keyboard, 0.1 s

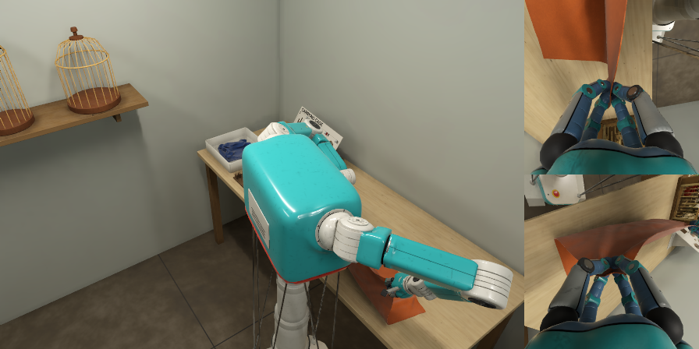R 425 1148 898, -23 77 60, 48 -44 76, 0, tips 0 -6 123, 6 0 125, 0 6 125, -8 0 125. L 298 1146 1237, -1 100 -3, -42 -3 -90, 0, tips 0 6 124, 8 0 124, 0 -7 124, -5 0 127. Base. Camera 1353, -1 59 81, 100 2 0

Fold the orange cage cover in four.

R> f2 s1 L> a1 f2 s1
